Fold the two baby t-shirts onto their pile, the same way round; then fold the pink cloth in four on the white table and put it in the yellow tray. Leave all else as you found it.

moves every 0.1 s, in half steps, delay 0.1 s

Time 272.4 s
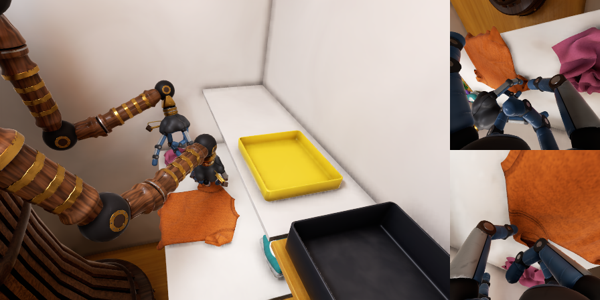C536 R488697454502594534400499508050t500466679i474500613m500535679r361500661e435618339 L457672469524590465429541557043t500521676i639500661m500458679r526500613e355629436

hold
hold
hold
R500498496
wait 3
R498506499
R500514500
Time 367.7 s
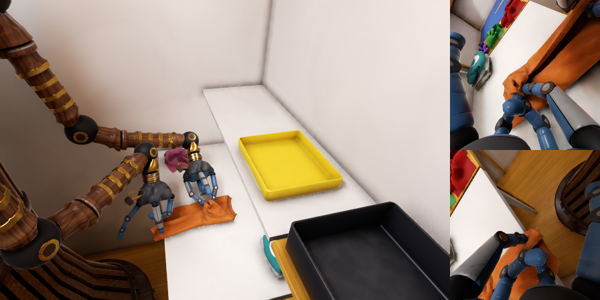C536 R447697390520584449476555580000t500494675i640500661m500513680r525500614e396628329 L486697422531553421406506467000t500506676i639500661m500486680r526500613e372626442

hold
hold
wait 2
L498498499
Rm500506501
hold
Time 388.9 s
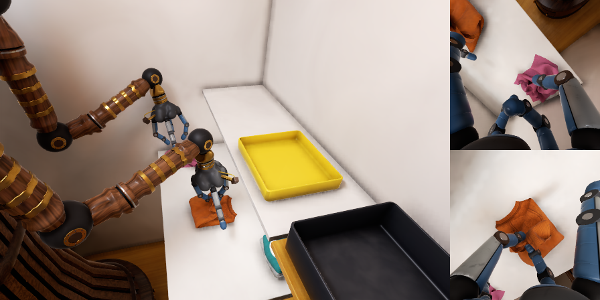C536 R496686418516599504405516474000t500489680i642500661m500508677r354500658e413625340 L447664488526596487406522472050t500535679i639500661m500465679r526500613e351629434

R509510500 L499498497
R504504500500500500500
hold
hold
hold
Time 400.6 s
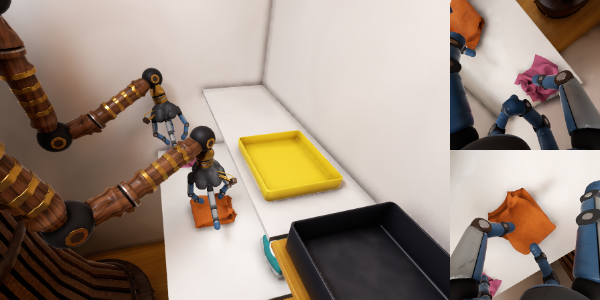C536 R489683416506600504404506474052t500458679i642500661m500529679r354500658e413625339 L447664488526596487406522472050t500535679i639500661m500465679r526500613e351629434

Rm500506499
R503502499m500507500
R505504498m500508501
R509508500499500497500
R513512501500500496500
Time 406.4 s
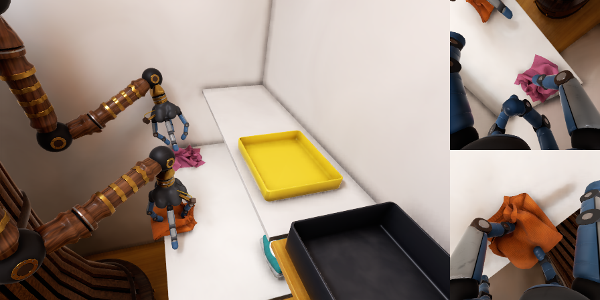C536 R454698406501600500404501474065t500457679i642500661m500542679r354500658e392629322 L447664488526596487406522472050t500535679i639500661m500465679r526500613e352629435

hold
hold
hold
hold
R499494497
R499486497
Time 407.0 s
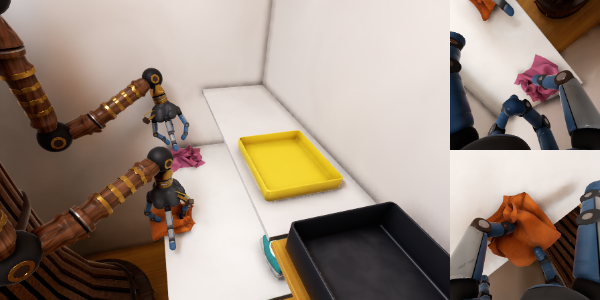C536 R452698405500600500404500474065t500457679i642500661m500542679r354500658e391629321 L447664488526596487406522472050t500535679i639500661m500465679r526500613e352629435

R497480497501500498500
R496476498501500494500
R495470498501500492500
R493464497503500488500
R485464493505500485500
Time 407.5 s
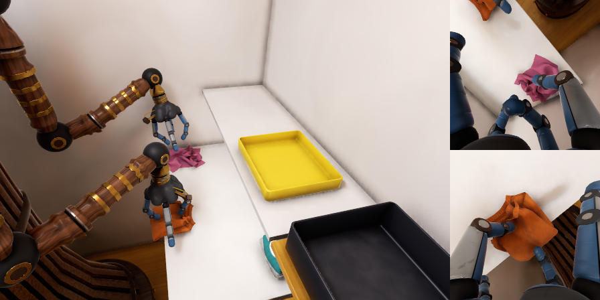C536 R452693405504600501404504474065t500457679i642500661m500542679r354500658e389629319 L447664488526596487406522472050t500535679i639500661m500465679r526500613e352629435

R477468492506500483500e476498465
R477476492504500482500
R479484493503500484500
R484488493504500486500
R487492494502500490500
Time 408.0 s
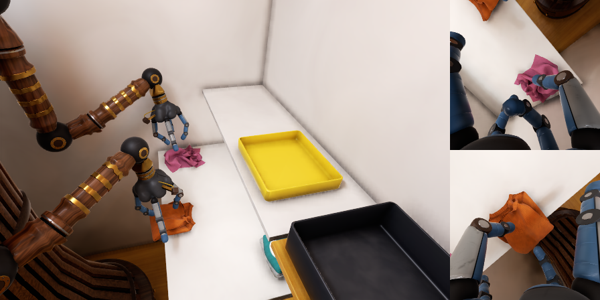C536 R447685404519598505405519474065t500457679i642500661m500542679r354500658e383629311 L446664488526596487406522472050t500535679i639500661m500465679r526500613e352629435

R491496496
R496498498
hold
hold
Rt500487500m500494501
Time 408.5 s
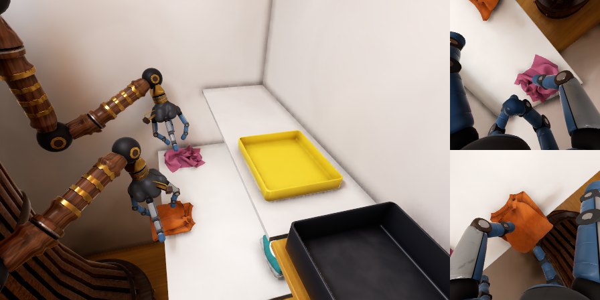C536 R446684403523597506406524475065t500457679i642500661m500542679r354500658e381628308 L447664488526596487406522472050t500535679i639500661m500465679r526500613e352629435

Rt500480503
Rt500480503
Rt500480501m500494501
Rt500479500m500494501
Rt500482500m500494501
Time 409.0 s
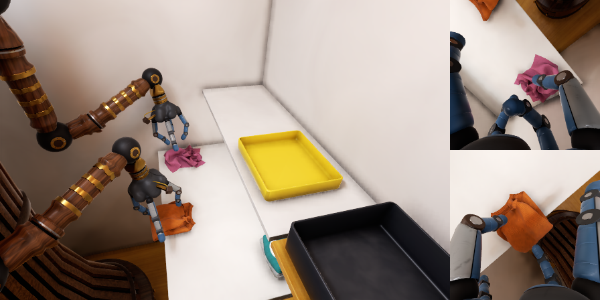C536 R446684403523597506406524475083t500434682i642500661m500536680r354500658e381628308 L447664488526596487406522472050t500535679i639500661m500465679r526500613e352629435

Rt500488500m500494501
Rt500491500m500494500
Rt500492500m500494500
Rt500493500m500494500
Rt500493500m500494500
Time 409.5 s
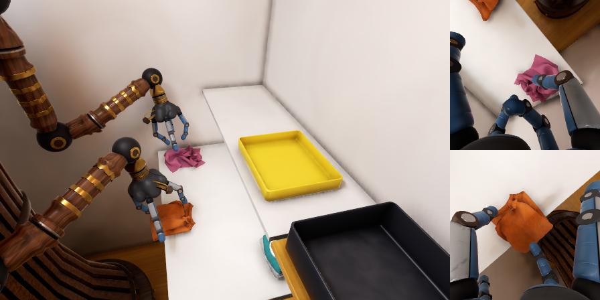C536 R446684403523597506406524475096t500411682i642500661m500527681r354500658e381628308 L447664488526596487406522472050t500535679i639500661m500465679r526500613e352629435

Rt500493500m500494500
R497498497t500493500m500493499
R491498496502500496500t500493499m500492498
R485500495502498495500t500493498m500492497
R475502491504498491500t500493498m500495498
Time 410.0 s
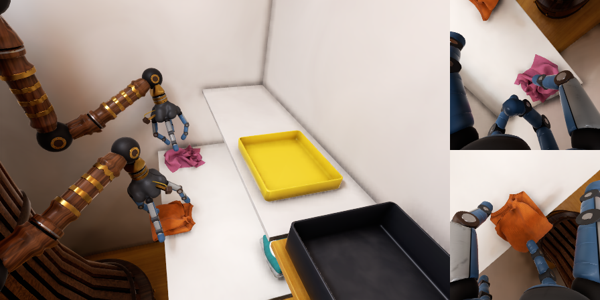C536 R445684403524597506406525475098t500400681i642500661m500517681r354500658e380628307 L447664488526596487406522472050t500535679i639500661m500465679r526500613e352629435

R468502488504500486500t500494499
R458506486504502482500
R454508486505500480500t500496499
R452512485507500479500t500494499
R454516486508500477500t500494499
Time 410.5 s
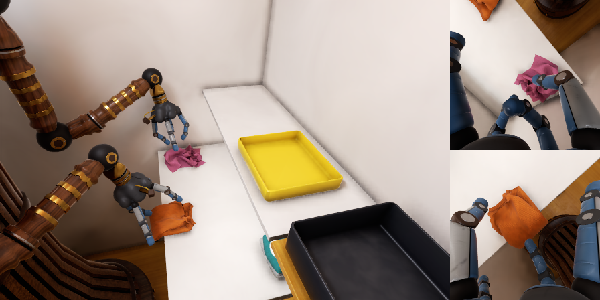C536 R435685400538592510411539476103t500390679i642500661m500513679r354500658e372625294 L447664488526596487406522472050t500535679i639500661m500465679r526500613e352629435

R458524486506500476500t500495499
R464532488506500476500t500498499
R469538491506498481500t500499499
R475542493506498483500
R483546494504500486500
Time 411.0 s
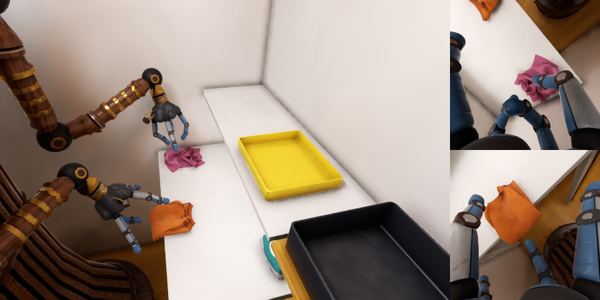C536 R426693398555582515421558478109t500384678i642500661m500513679r354500658e368622286 L447664488526596487406522472050t500535679i639500661m500465679r526500613e352629435

R489548495503500488500
R496548498502500490500
R499546497503500493500
R503540499502500495500
R504532500502498496500
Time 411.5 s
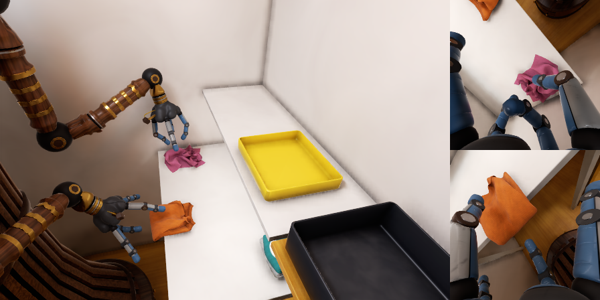C536 R425705397563576517427565480110t500384677i642500661m500513679r354500658e369622287 L447664488526596487406522472050t500535679i639500661m500465679r526500613e352629435

R504524500
R503516499
R503506499
R501502498
hold
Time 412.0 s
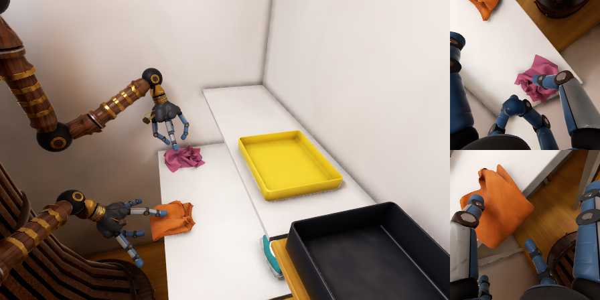C536 R426711398564575518428566480110t500384677i642500661m500513679r354500658e370623288 L447664488526596487406522472050t500535679i639500661m500465679r526500613e352629435

hold
R502498501
R505496502
R514496504
R517496506
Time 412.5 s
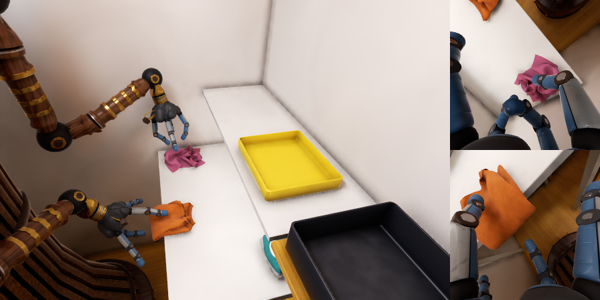C536 R428711398564575518428566480110t500384677i642500661m500513679r354500658e370623289 L447664488526596487406522472050t500535679i639500661m500465679r526500613e352629435

R521496507501498498500
R525496509
R529496509500498500500
R529496509500496500500
R529496509
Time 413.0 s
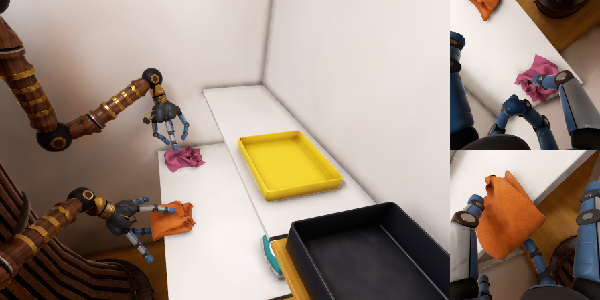C536 R435710401564574519429567478110t500384677i642500661m500513679r354500658e372624291 L447664488526596487406522472050t500535679i639500661m500465679r526500613e352629435

R528496506
R526490505
R522484505
R514476504
R506472501
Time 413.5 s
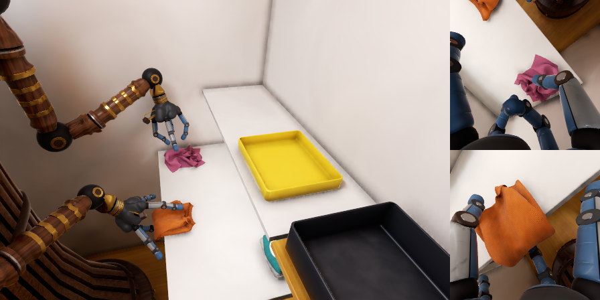C536 R442707403564575519429567478110t500384677i642500661m500513679r354500658e373625292 L447664488526596487406522472050t500535679i639500661m500465679r526500613e352629435

R503472499501498498500
R501478498
R499484497501500498500
R499488497
hold
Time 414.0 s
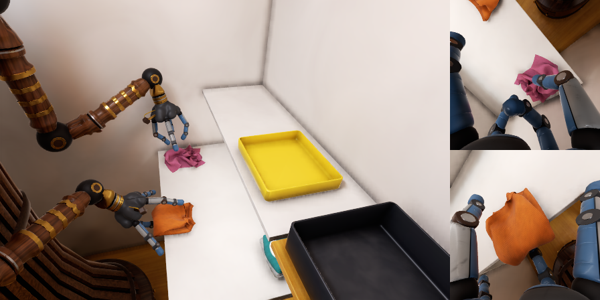C536 R442702403564574520430567478110t500384677i642500661m500513679r354500658e372624291 L447664488526596487406522472050t500535679i639500661m500465679r526500613e352629435

R500496500501500498500
hold
R498500499
hold
Rt500503500m500493497
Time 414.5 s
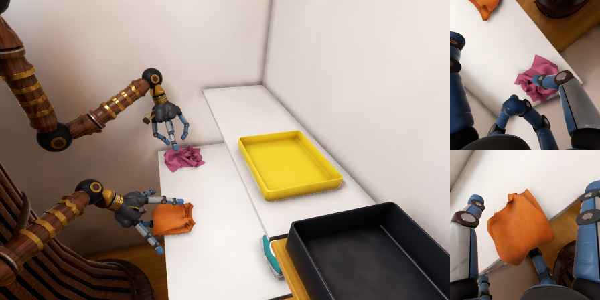C536 R442701403565573520430568478110t500384677i642500661m500513679r354500658e372624291 L447664488526596487406522472050t500535679i639500661m500465679r526500613e352629435

Rt500515505
Rt500524508m500494497
Rt500526506
Rt500526504
Rt500524503
